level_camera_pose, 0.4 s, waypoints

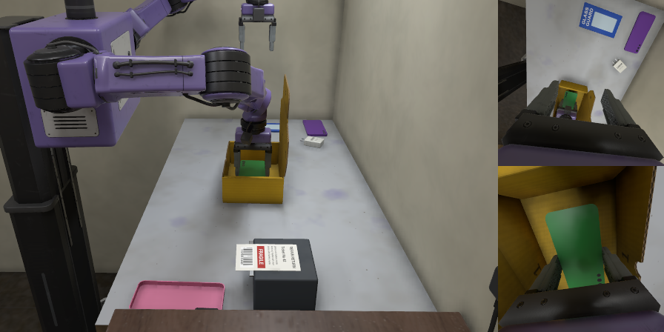R 15 511 1040, -1 100 0, -100 -1 2, 73. L 26 213 1299, 0 100 0, 100 0 6, 80. Base. Camera 548, 0 43 90, 100 -1 0
R504628510499600500400499502073 L507553575500600500600500506080 B500500500

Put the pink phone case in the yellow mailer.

R504633510500600500400500502090 L506553575500600500600500506080
